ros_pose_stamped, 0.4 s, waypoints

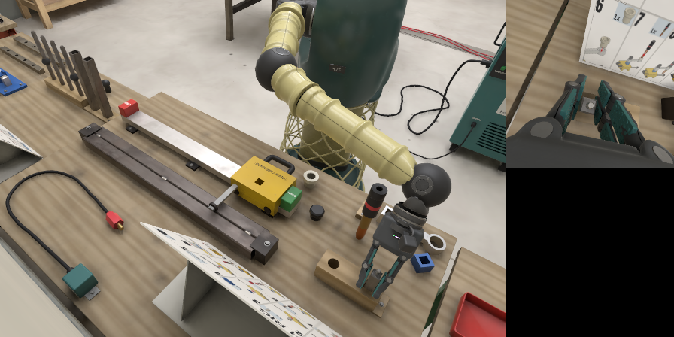R 988 224 942, 58 -18 -79, -29 -96 0, 24. Base. Camera 1385 93 1611, -66 -24 -71, -35 94 1
pose: {position: {x: 0.9880, y: 0.2244, z: 0.9418}, orientation: {x: 0.937, y: -0.140, z: 0.317, w: 0.048}}
gripper: {position: 0.0244}
base: {forward: 0.0000, left: 0.0000, turn_left: 0.000}

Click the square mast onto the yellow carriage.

pose: {position: {x: 0.9881, y: 0.2245, z: 0.9505}, orientation: {x: 0.937, y: -0.140, z: 0.317, w: 0.048}}
gripper: {position: 0.0090}
